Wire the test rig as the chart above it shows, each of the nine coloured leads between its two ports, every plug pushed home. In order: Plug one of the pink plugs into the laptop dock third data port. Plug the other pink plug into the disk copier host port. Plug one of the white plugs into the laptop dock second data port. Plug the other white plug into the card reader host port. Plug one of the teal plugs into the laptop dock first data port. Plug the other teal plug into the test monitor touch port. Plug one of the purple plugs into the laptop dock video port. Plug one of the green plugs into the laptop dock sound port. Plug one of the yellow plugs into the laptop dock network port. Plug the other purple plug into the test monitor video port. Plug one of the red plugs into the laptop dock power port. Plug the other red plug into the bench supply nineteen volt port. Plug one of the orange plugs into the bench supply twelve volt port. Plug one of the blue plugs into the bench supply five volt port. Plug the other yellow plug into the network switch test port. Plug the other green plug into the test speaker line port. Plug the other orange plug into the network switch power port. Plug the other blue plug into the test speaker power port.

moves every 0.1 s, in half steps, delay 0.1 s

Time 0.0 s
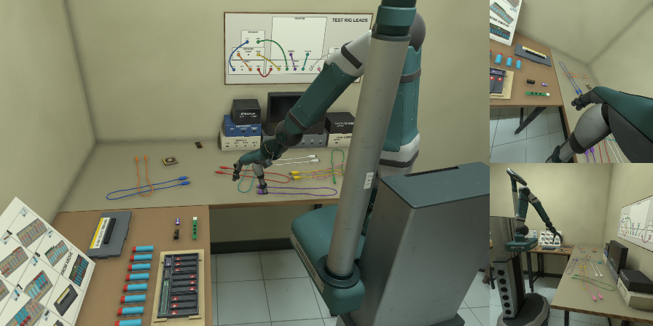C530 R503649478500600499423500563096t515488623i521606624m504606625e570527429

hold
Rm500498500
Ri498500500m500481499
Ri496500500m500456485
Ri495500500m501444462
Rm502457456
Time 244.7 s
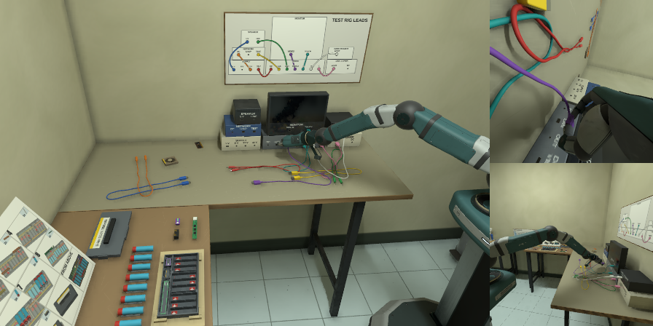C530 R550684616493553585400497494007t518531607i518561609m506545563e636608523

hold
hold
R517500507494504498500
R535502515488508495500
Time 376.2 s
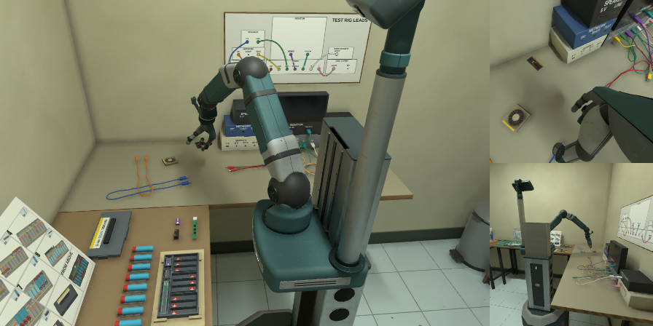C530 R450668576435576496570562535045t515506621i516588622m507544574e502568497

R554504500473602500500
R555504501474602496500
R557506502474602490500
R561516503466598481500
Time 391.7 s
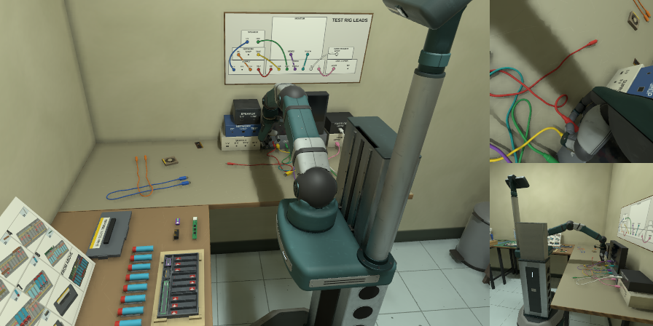C530 R535688617558579521420560498000t517535606i519554608m506545563e538598528

hold
hold
R495510506
R491522510
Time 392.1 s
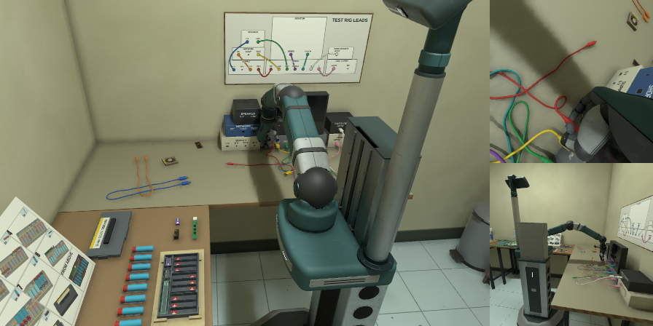C530 R534688617558579521420560498000t517535606i519554608m506545563e537598528

R488528513
R488526516
R488526513501502501500
R489526512
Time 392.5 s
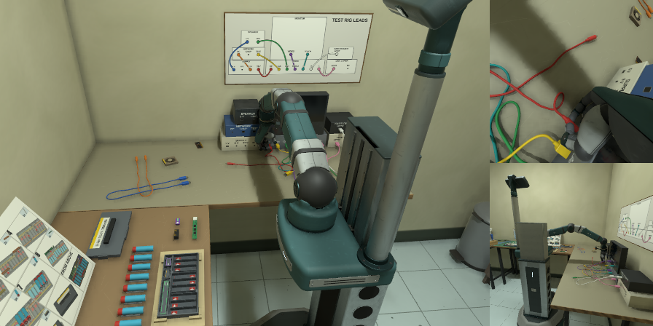C530 R532694620558579521420559498000t517535606i519554608m506545563e536604530

R493516507
hold
R500500500
hold
hold
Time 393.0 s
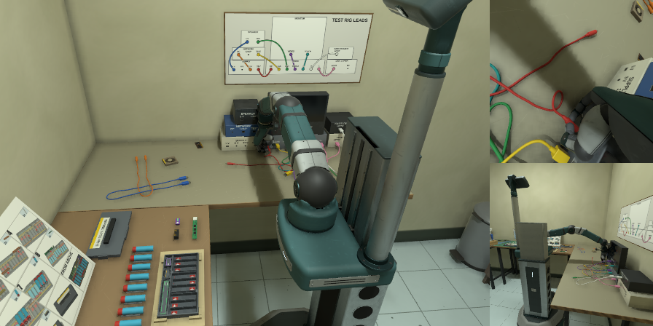C530 R530697621558579521419559499000t517535606i519554608m506545563e535609531

R502500504
R501500508
R501500508
R499500507
R499498507
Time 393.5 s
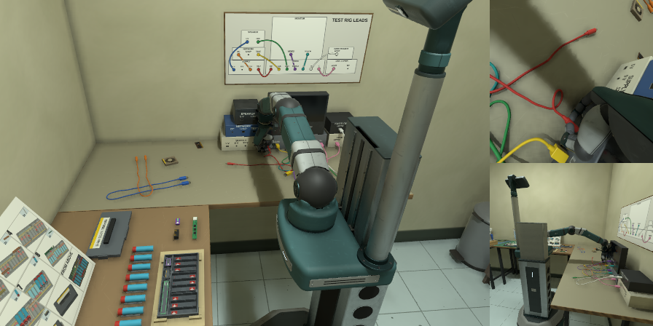C530 R530697622558579521419559499000t517535606i519554608m506545563e535610532

R499500507
R501500508
R501500508
hold
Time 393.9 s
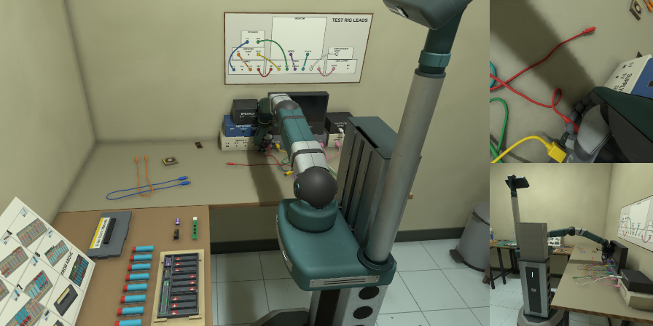C530 R530697624558579521419559499000t518535606i519554608m506545563e535613533

hold
hold
R499498501503498500500
R499496499503492500500
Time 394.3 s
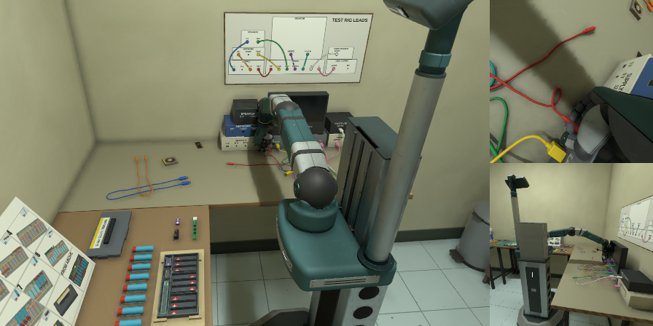C530 R530697624558579521419559499000t518535606i519554608m506545563e535613533

R500494497507484498500
R500492497508480497500
R499492499507484498500
R497494503
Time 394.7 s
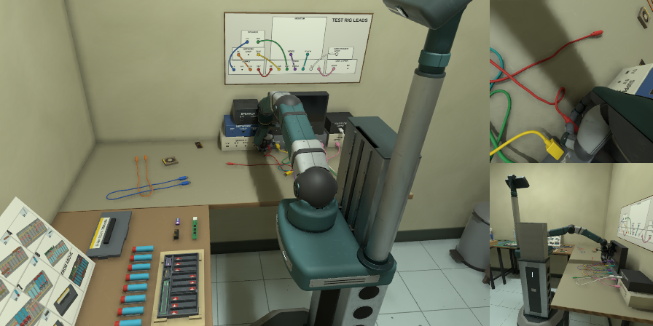C530 R531696624556577531421561493000t517535606i519554609m506545563e535607531

R496496507
R496496510
R498498511
R497496513
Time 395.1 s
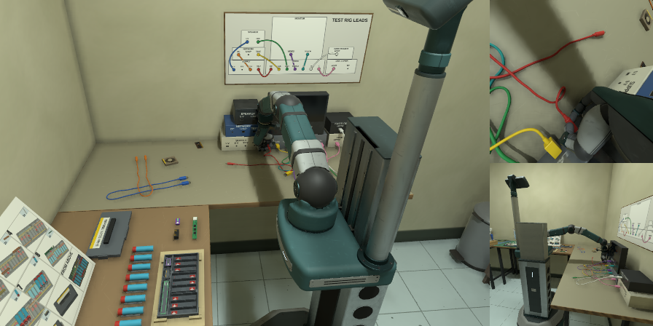C530 R530696625556577532421561492000t518535606i519554609m506545563e535607531

R498496514
R498498514
hold
R498496509
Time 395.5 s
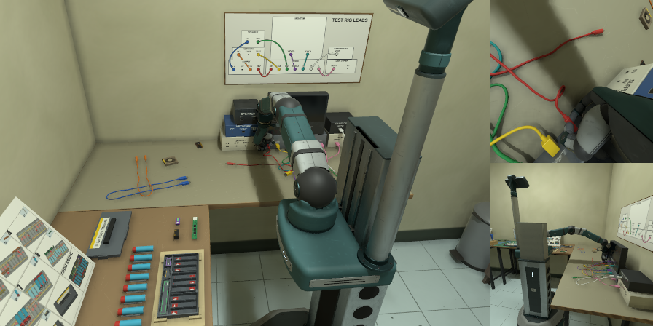C530 R530696626556577532421561492000t519535606i519554609m506545563e535610532

hold
hold
R497496503t500515492i504485489
R499496499t500511495i503489493
R500498497t500504499i501496498
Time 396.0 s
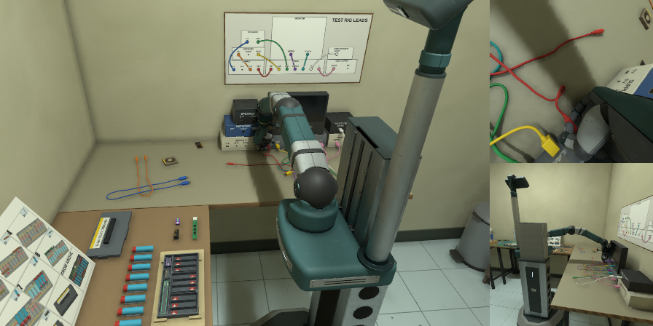C530 R530696626556577532421561492000t519535606i519554609m506545563e535609532

Rt501499500i500501500
Rt501496501i500503500
R500500500t501495501i499505500
Rt500492499i499511499m500499505
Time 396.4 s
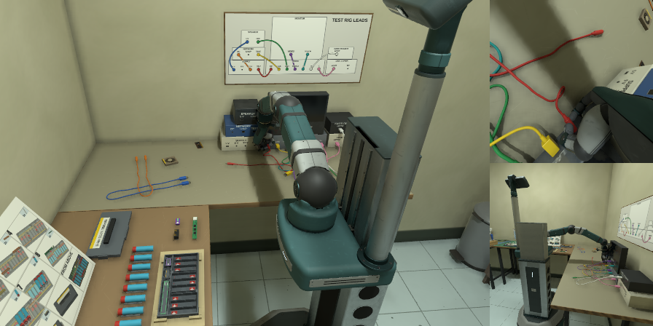C530 R530695625556577532421561492003t518533607i519556609m506545563e535608531

Rt499494501i499509499m500500506
Rt499500499i499505499m500500506
R499496499m500500506
R490482491500498500500i500499500m500499505
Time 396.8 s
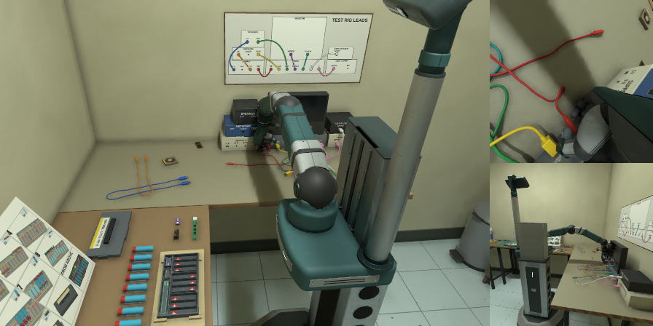C530 R530695625556577532421561492014t518526607i517565608m506545569e535608531

R482466478503502503500t499496500i499505500m500500502
R490452460513522509500m500500502
R508448440522546517500m500500501
R521448428527560524500m500499502
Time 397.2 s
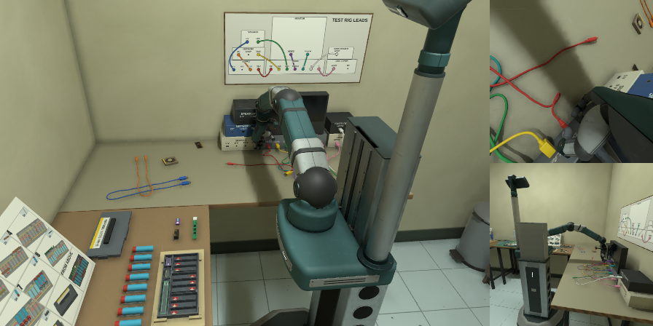C530 R528690621556577532419559499016t517526606i517569608m506544573e534598527

R527452425530564529500
R528454426530562532500
R528454426528560535500
R527454428528560538500
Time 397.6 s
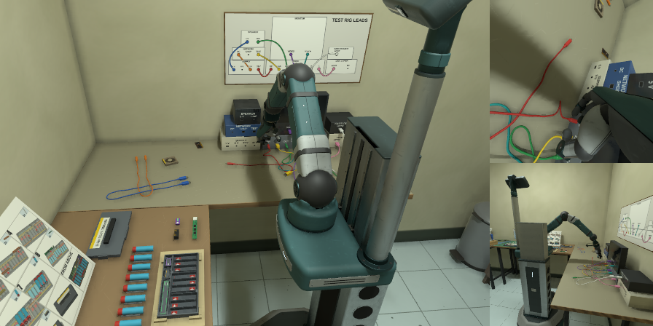C530 R533680607553581525419538545018t517524607i517570608m506543574e539574511

R528456429528558541500
R527464439524548537500
R522472450519536530500
R513484474511520518500
